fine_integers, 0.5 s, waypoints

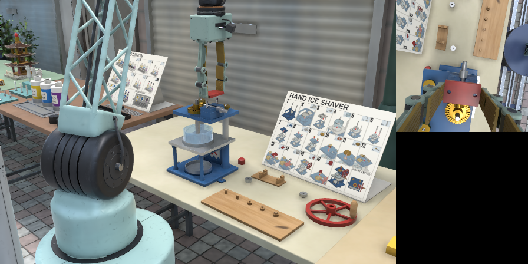R 233 -613 337, 0 0 -100, 1 100 0, 71. Base. Camera -679 415 686, 65 -68 -35, -73 -68 -3
23299,-61254,33663,125,31374,16,7114,0,0,0

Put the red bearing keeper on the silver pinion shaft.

23341,-61344,32695,-10,31375,16,6145,-19,-1,0
